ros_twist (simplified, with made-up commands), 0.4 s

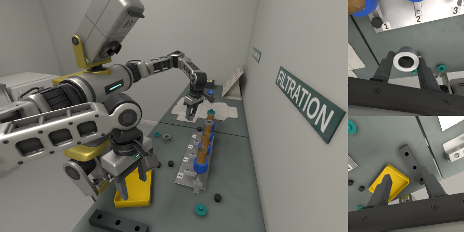R 351 -290 243, 0 0 -100, -25 -97 0, 55. L 377 244 187, -16 7 -98, -41 -91 0, 43. Base. Camera 534 -532 594, -27 84 -46, 95 31 1

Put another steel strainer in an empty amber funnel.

right_twist: {linear: {x: 0.000, y: 0.000, z: 0.000}, angular: {x: 0.00, y: 0.00, z: 0.00}}
right_gripper: {position: 0.055}
left_twist: {linear: {x: 0.153, y: -0.210, z: 0.081}, angular: {x: 0.01, y: 0.00, z: 0.26}}
left_gripper: {position: 0.036}
cmd_vel: {linear: {x: 0.000, y: 0.000}, angular: {z: 0.000}}
